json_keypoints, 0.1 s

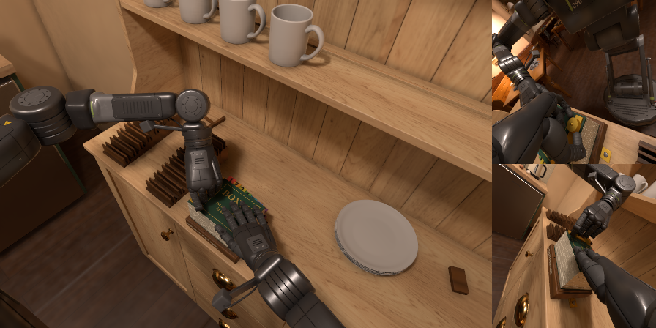R 393 -148 64, 18 21 -96, 59 76 27, 30, tips 56 104 74, 27 144 97, 5 153 102, -18 145 97, -40 123 85. L 435 -1 108, 0 0 -100, 75 66 0, 18, tips 18 -24 107, 17 -69 109, 6 -45 64, -10 -43 56, -22 -42 51. Base. Camera 120 -296 726, 57 31 -76, 51 -86 3
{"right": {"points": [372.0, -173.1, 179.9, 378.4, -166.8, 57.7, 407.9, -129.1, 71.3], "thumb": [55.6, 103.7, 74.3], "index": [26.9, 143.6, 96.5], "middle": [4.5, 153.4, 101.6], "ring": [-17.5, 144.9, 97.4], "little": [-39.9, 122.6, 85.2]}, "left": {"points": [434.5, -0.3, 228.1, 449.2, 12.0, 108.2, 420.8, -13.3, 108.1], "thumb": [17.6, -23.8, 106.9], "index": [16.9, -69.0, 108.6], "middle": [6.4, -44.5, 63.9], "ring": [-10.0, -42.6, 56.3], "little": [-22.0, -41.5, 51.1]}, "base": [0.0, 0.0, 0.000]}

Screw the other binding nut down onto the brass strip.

{"right": {"points": [375.4, -169.6, 170.5, 380.1, -163.2, 49.4, 401.6, -136.4, 56.8], "thumb": [55.6, 103.6, 74.4], "index": [26.8, 142.0, 97.5], "middle": [4.6, 129.5, 120.7], "ring": [-17.6, 144.6, 97.8], "little": [-39.8, 122.4, 85.6]}, "left": {"points": [435.8, 0.2, 228.4, 443.6, 19.0, 108.4, 429.2, -18.6, 108.4], "thumb": [17.1, -22.5, 106.8], "index": [16.9, -72.0, 107.6], "middle": [6.4, -42.5, 71.9], "ring": [-10.0, -40.6, 63.3], "little": [-21.0, -39.5, 57.1]}, "base": [0.0, -0.1, 0.000]}
